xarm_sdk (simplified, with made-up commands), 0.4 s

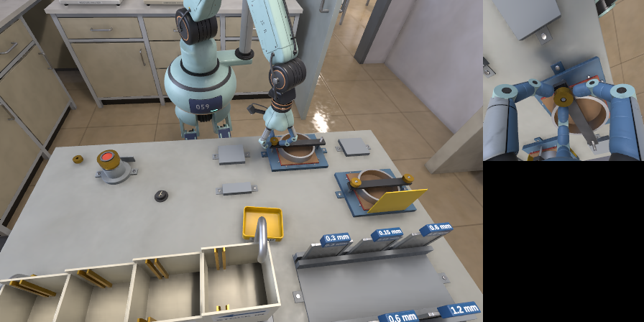R 408 184 881, 0 0 -100, -45 89 0, 33, tips 0 -24 132, 21 12 132, -21 12 132. Base. Camera 929 -84 1457, -62 18 -76, 24 97 4
arm.set_servo_cartesian([407.9, 183.6, 881.3, 179.9, 0.0, -153.3])
arm.set_gripper_position(197)
arm.move_thumb(0.0, -24.4, 132.0)
arm.move_index(21.3, 12.1, 132.2)
arm.move_middle(-21.5, 12.0, 132.3)
base.move(0.0, 0.0, 0.0)

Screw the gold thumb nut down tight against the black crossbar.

arm.set_servo_cartesian([407.9, 183.7, 881.3, 179.9, 0.0, -101.4])
arm.set_gripper_position(162)
arm.move_thumb(0.0, -19.4, 132.0)
arm.move_index(17.3, 10.1, 132.2)
arm.move_middle(-17.5, 10.0, 132.3)
